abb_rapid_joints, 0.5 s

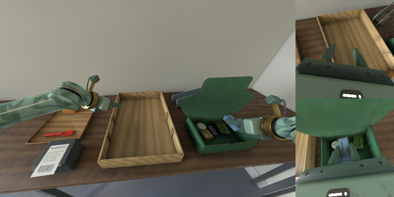R joints 93 81 -85 128 69 -58 -119, 547 -317 166, 71 18 -68, 25 -97 0, 29. L joints 83 67 -68 128 73 -72 -114, 562 238 188, 69 -25 -68, -33 -94 0, 56. Torso joints 218. Base. Head 8 37. Camera 206 12 506, 79 12 -60, 15 -99 0
T_ROB_R: MoveAbsJ [93.3,81.0,-84.9,128.2,68.9,-57.6,-118.7], vmax, fine, tool0;
T_ROB_R: g_MoveTo 29.3;
T_ROB_L: MoveAbsJ [83.4,67.3,-68.2,127.8,73.5,-71.7,-114.3], vmax, fine, tool0;
T_ROB_L: g_MoveTo 56.1;
Set_torso [218.2];
Set_base [0.0,0.0,0.0];
Set_head [8.5,36.6];

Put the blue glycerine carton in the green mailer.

T_ROB_R: MoveAbsJ [88.6,74.3,-86.6,120.3,61.0,-52.7,-117.8], vmax, fine, tool0;
T_ROB_R: g_MoveTo 27.0;
T_ROB_L: MoveAbsJ [83.4,67.3,-68.2,127.9,73.5,-71.8,-114.2], vmax, fine, tool0;
Set_base [-0.1,-0.1,0.0];
